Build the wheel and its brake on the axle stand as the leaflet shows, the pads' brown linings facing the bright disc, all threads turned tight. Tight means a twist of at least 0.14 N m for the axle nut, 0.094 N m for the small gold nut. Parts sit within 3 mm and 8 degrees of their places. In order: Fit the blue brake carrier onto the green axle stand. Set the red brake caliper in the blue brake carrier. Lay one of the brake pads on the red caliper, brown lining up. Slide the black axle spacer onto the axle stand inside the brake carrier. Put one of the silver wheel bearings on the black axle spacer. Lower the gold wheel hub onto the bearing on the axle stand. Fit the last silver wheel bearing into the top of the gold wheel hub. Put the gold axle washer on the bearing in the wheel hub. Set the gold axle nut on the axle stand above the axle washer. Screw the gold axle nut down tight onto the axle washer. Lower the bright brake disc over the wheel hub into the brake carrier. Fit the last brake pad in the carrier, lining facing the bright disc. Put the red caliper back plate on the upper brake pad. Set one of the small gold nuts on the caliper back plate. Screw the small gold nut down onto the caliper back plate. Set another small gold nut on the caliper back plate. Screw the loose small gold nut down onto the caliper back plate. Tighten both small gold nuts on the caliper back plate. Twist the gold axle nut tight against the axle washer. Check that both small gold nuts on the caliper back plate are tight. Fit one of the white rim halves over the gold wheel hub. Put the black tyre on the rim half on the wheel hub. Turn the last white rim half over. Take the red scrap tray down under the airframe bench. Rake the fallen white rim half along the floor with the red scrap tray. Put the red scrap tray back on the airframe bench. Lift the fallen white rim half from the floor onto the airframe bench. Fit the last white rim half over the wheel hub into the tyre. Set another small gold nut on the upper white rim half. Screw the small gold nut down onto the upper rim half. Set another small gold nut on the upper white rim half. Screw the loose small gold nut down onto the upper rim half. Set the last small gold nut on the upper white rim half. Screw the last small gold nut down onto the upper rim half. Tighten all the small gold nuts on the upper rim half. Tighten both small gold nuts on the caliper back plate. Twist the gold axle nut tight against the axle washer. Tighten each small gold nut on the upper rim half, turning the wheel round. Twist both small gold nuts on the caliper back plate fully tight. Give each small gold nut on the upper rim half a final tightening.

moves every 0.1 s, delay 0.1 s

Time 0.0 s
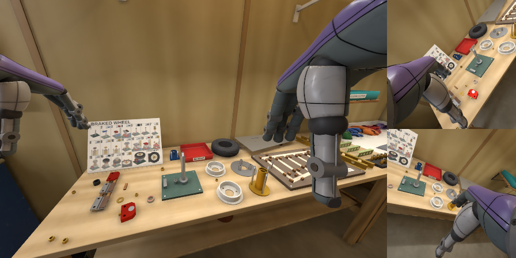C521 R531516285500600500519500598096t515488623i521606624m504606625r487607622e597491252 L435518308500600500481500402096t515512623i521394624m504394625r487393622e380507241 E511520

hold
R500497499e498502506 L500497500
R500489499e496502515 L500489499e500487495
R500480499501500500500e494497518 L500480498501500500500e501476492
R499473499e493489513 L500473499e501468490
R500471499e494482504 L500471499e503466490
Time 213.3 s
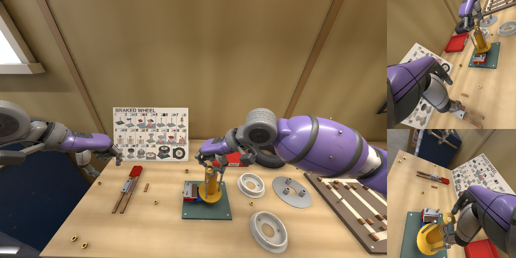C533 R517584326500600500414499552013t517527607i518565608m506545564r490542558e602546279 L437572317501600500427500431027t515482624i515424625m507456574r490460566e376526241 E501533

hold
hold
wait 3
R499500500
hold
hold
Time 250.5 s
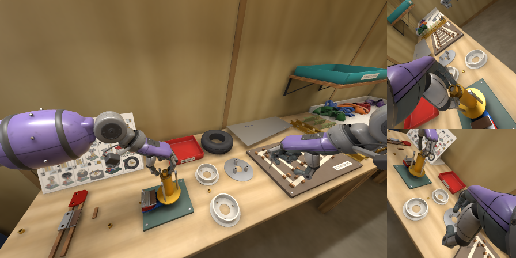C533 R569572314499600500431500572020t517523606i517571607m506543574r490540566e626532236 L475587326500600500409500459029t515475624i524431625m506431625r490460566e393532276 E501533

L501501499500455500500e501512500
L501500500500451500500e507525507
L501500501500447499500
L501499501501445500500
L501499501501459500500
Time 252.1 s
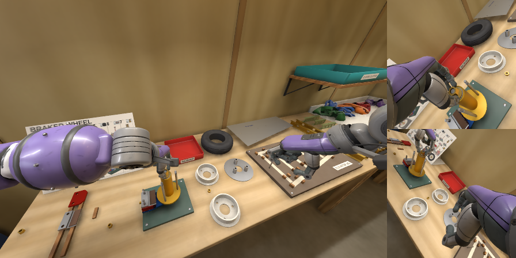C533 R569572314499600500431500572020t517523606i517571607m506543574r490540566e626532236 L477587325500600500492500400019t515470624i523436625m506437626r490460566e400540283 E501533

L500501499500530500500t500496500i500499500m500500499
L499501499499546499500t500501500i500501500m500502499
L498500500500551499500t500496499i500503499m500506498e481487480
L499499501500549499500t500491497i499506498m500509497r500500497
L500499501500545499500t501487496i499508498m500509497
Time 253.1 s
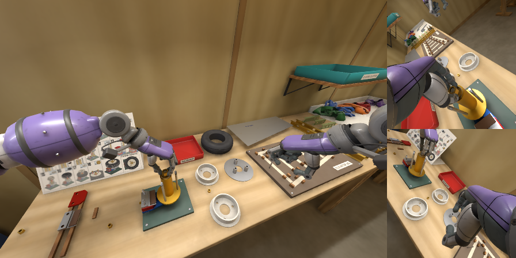C533 R569572314500600500431500572020t517523606i517571607m506543574r490540566e626532236 L476587326500600500400500493012t516466624i524438626m506440625r490460561e396538279 E501533

L500499499500557500500
L500499499500557500500e543497531
L500499499500556500500r500499498
L500499499501557501500e545491525
L499499499501551501500e539488519
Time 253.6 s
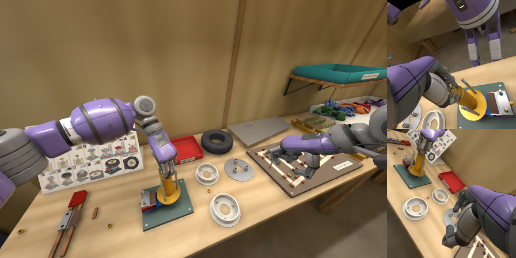C533 R569572314500600500431500572020t517523606i517571607m506543574r490540566e626532236 L477587326501600500441501580012t515466624i524438625m506440625r490458557e416539294 E501533

L499499499500532501500
L498499500500512501500
L498499500
hold
Lt501491497i499504498m500503498r500499500
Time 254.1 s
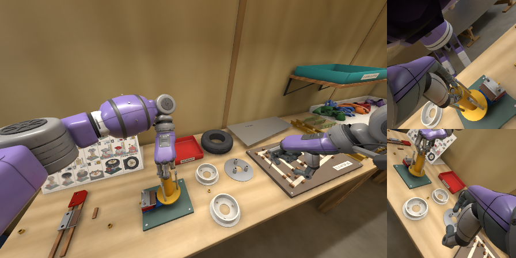C533 R569572314499600500431500572020t517523606i517571607m506543574r490540566e626532236 L477587326501600499485501599012t516467624i524439625m506441625r490458556e427536300 E501533

L498499500501498501500t500497500i500501500m500501500r500499500
L498499500501496501500t500501500i500499500m500499500r500501500
L498500500501493501500t500501500i500499500m500499500r500501500
L498500500500486501500t500502500i500498500m500498500
L498500500500468501500t500502500i500497500m500498500e476500490
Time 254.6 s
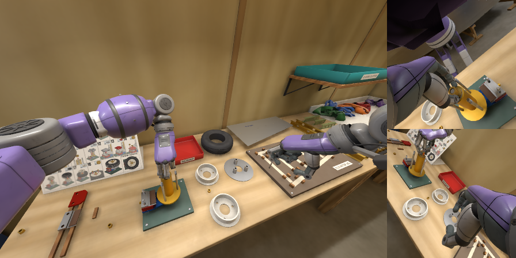C533 R569572314499600500431500572020t517523606i517571607m506543574r490540566e626532236 L477587326500600500478500598016t515469624i524437625m506439626r490458556e426536299 E501533

L498501500500452500500t501505500i500494500m500492500r500500502
L498500499500444500500t500505500i500496500r500501505e453501474
L499500499500443500500t500503500r500501505
L500499500500443500500m500499500r500501506e456496468
L500500500500442500500r500501505
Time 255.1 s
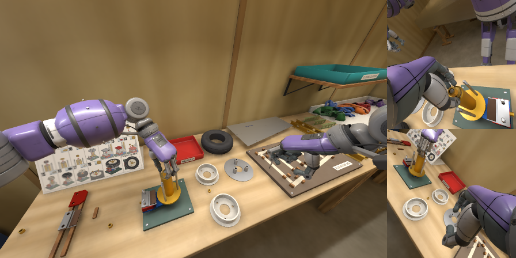C533 R569572314499600500431500572020t517523606i517571607m506543574r490540566e626532236 L476587326499600500411500546028t515475624i524432625m506431626r490459561e408537290 E501533

L499500499501446500500
L500500499501448499500r500500502e474488474
L501500499501452499500
L501499499500457499500
L501500498500457499500e495506493
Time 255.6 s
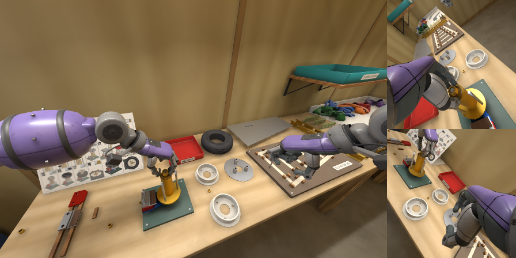C533 R569572314499600500431500572020t517523606i517571607m506543574r490540566e626532236 L476587326499600500410499457028t515475624i524432625m506431626r490460566e393532277 E501533

L501500499500454500500e500522499
L501500500500451500500e509525508
L501499501501447500500
L501499501501447500500
L501499501501462500500
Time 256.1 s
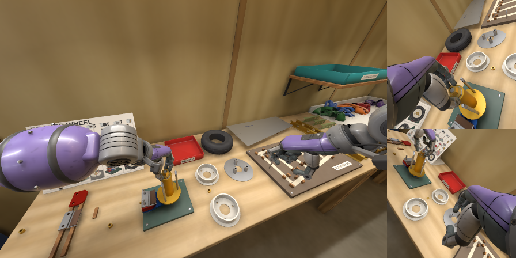C533 R569572315500600500431500572020t517523606i517571607m506543574r490540566e626533236 L477587325500600500473500404028t515475624i524432625m506431626r490460566e395540279 E501533

L501499501501482500500
L499500500500496501500
hold
Lt500498500i500502500m500503500
L501501500500501500500t500495500i500505500m500506500
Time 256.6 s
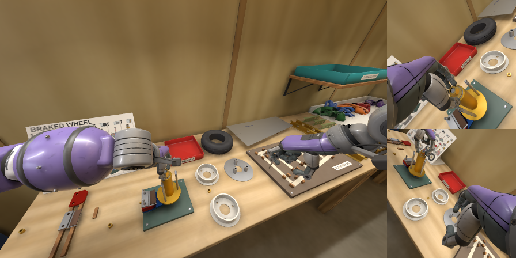C533 R569572315500600500431500572020t517523606i517571607m506543574r490540566e626533237 L477587325500600500498500400028t515475624i524432625m506431626r490460566e402542284 E501533

L501500500500503500500t500495500i500505500m500506500
L500500500500504500500t500495500i500505500m500506500
L499500500500505500500t500496500i500506500m500501499
L499500500499507500500t500496500i499500500
L500500499499512500500t499500500i499502499m500502499
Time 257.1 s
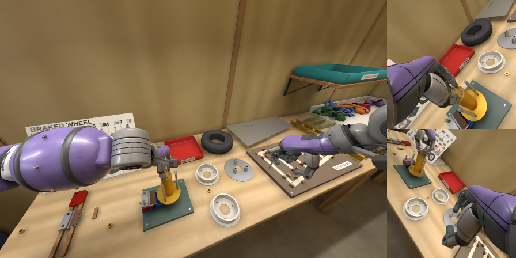C533 R569572314499600500431500572020t517523606i517571607m506543574r490540566e626533236 L477587325500600500492500400016t515468625i525438626m506437626r490460566e400542283 E501533

L500501499500527500500t500495498i499505498m500505499
L499501500500543500500t500490497i499509498m500507498r500500497e477491478
L499501499500550500500t501487496i499509498m499508497
L498500500500549499500m499509497r500500497e489489488
L499499500500548499500r500500497
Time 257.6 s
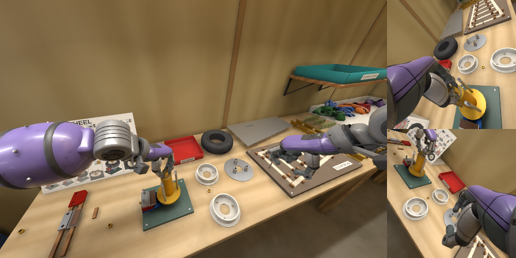C533 R569572314499600500431500572020t517523606i517571607m506543574r490540566e626532236 L477587325499600500435499424012t516466624i524440626m506438625r490460563e393539276 E501533

L499499501500547499500t499489496r500500497
L499500501500548499500m500509496r500500497
L499500501500550500500
L499500501500553500500r500499497
L500499501499556500500e533505530
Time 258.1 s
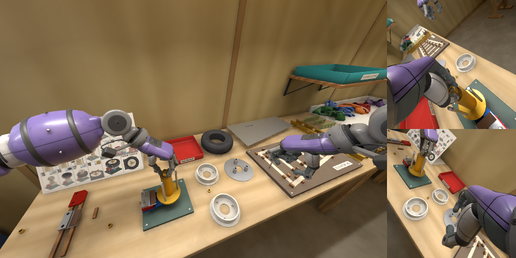C533 R569572314500600500431500572020t517523606i517571607m506543574r490540566e626533236 L476587326500600500400500501012t517466624i524440626m506439625r490460559e396539279 E501533

L500499501499557500500
L500499500500556500500t498489496r500499499e542497531
L500499500500557500500e545492529
L500499500500557500500
L501499500500552500500r499499499e541490520
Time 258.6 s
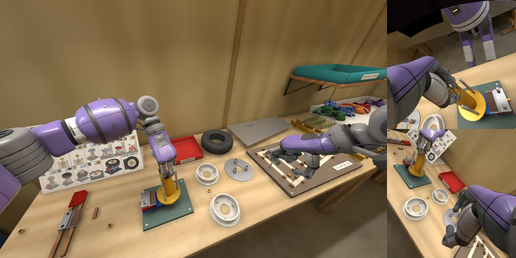C533 R569572314500600500431500572020t517523606i517571607m506543574r490540566e626533236 L476587326501600500448501585012t516466624i524441625m506439625r490458557e416539294 E501533

L500499500500533500500
hold
hold
L500499500
hold
hold
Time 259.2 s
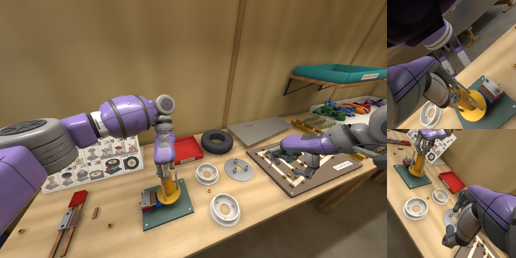C533 R569572314499600500431500572020t517523606i517571607m506543574r490540566e626532236 L476587326501600499485501599012t516467624i524441625m506439625r489457556e427537299 E501533

L500498500
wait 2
L500498500501499500500t499491497i499503498m500506497
L500499500501497500500t500497499i500501499m500502499
L500499500500494500500t500501500i500499500m500499500
L500499500500488500500m500499500
L500500500500471500500t500502500i500498500m500499500e479500491
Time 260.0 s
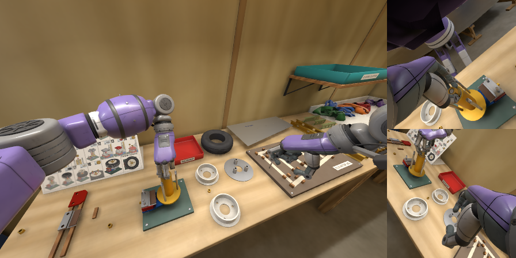C533 R569572314499600500431500572020t517523606i517571607m506543574r490540566e626532236 L476587326500600500480500598014t516468624i524440625m506438626r489457556e426537299 E501533

L500500500500454500500t500503500i500498500m500498500
L499500500500444500500t500506500i500493500m500495499r500501502
L499501499499443500500i499493500m500495499r500501505e454500472
L499500499499443499500m500497500r501503506
L499500499500443499500i499499500r501502506
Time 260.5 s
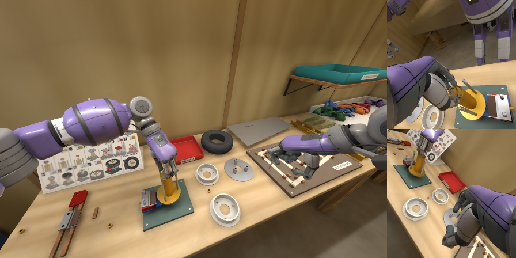C533 R569572314499600500431500572020t517523606i517571607m506543574r490540566e626533236 L476587326499600500418499557026t515473624i524433625m506432625r489458558e409537290 E501533

L500499499501446500500r500501505e467491470
L500500499500449500500i500501500
L501500499500452499500r500500502
L501501499500454499500
L501500498500455500500e494504493
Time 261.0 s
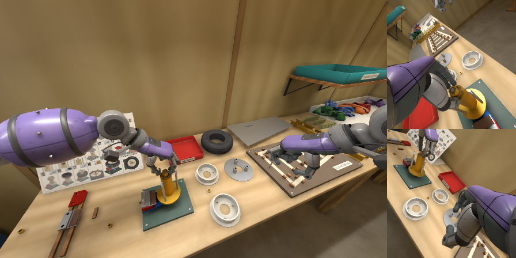C533 R569572314499600500431500572020t517523606i517571607m506543574r490540566e626532236 L476587326499600500406499466028t515474624i524432625m506431625r490460565e393533277 E501533

L501500499500453500500e500519499
L501500500500451499500e509524507
L501500501501447500500
L500500501501446500500
L500499501501462500500
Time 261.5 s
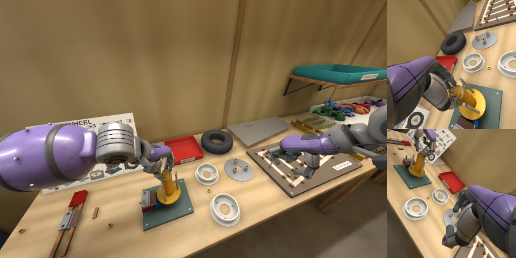C533 R569572315500600500431500572020t517523606i517571607m506543574r490540566e626533237 L477587325500600499465499406028t515474624i524432625m506431625r490460566e396540279 E501533

L500499501500483501500
hold
hold
hold
hold
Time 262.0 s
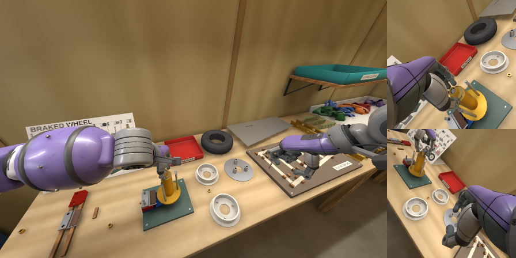C533 R569572315499600500431500572020t517523606i517571607m506543574r490540566e626533236 L477587326500600500498500400028t515474624i524432625m506431625r490460566e402542284 E501533

L500501500
L500502499
hold
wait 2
L500500500500502500500t500497501i500505500m500505500
L500500500500503500500
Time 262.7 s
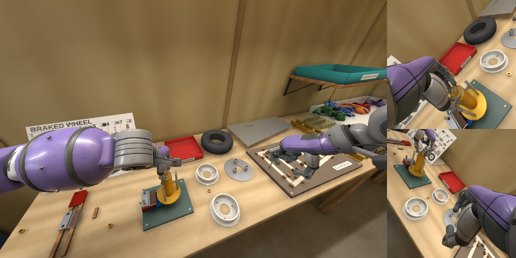C533 R569572315499600500431500572020t517523606i517571607m506543574r490540566e626533236 L477587325500600500498500400028t515474624i524432625m506431625r490460566e402543284 E501533

L500500500500504500500t500496500i500505500m500505500
L500500500500505499500t500495500i500505500m500505500
L500500500500508500500t500495500i500505500m500505500
L500500500500514500500t500496500i500500499m500505500
L500500500500530500500t500498499i499503499m500502499
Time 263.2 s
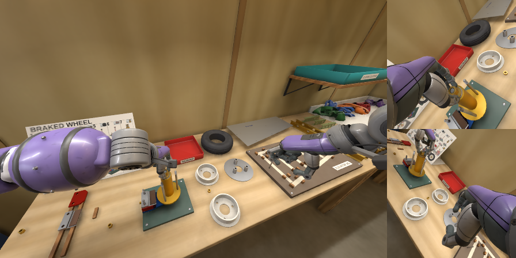C533 R569572314499600500431500572020t517523606i517571607m506543574r490540566e626533236 L477587325500600500489500401016t516469625i524438626m506439626r490460566e400542282 E501533

L499501500499546500500t500493498i499506499m500503498r500500499e477490478
L499500499500551499500t500488496i499509498m500505497r500500497e481485481
L500500499500548499500t501487496i499510497m500506497
L500500500500547499500r500500497
L500499500500546499500r500500497
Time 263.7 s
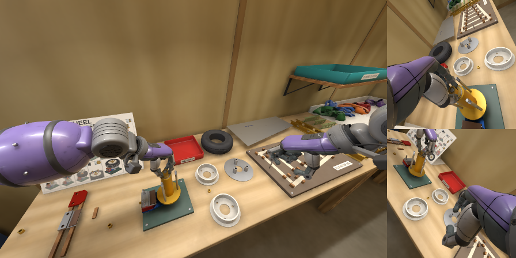C533 R569572314499600500431500572020t517523606i517571607m506543574r490540566e626532236 L476587325499600500426499433012t515466624i524438626m506440625r490460563e392537275 E501533

L500499500500548500500
L500500500500551500500r500500497
L500499500500554500500
L500499499500555500500i498510497r500499497e533503530
L500499499500556500500
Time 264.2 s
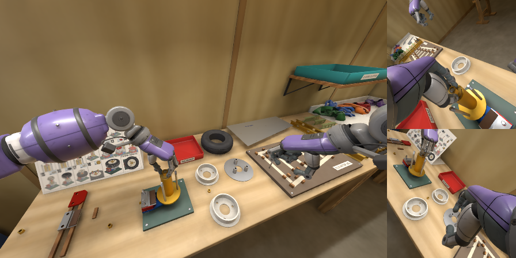C533 R569572314500600500431500572020t517523606i517571607m506543574r490540566e626532236 L476587326500600500401500515012t515466624i525438626m506440625r490460559e400541283 E501533

L500499499500557500500e543495531
L500499500500556500500t503488496r500499499
L499499500501555501500e544492523
L499499499501549501500t503491497i498508497m500504498r500499499e537488518
L499499500500530501500t503492498i498507498m500503499r500499499
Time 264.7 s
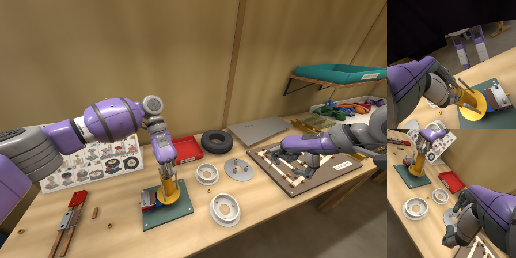C533 R569572314500600500431500572020t517523606i517571607m506543574r490540566e626532236 L477587326501600500459501591012t515467624i524439626m506441625r490458556e421539297 E501533

hold
L498499500t502491497
Lt502489497i499508497
Lt501493498i499505498m500502499
L498499500500498500500t500498500i500501500m500501500
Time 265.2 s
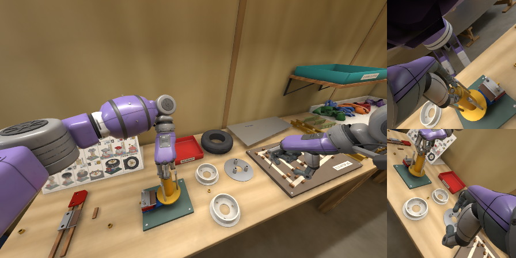C533 R569572314499600500431500572020t517523606i517571607m506543574r490540566e626532236 L477587326500600499485501599013t515467624i524439626m506441625r490457556e427537300 E501533

L498500500500496500500t500501500i500499500m500499500
L498500500501492500500t501501500i500498500m500498500
L498500500501484500500t501502500i500498500m500498500
L499501500500466500500t501502500i500497500m500498500e474501489
L499501499500451500500t500506500i500494500m500494500r500501503
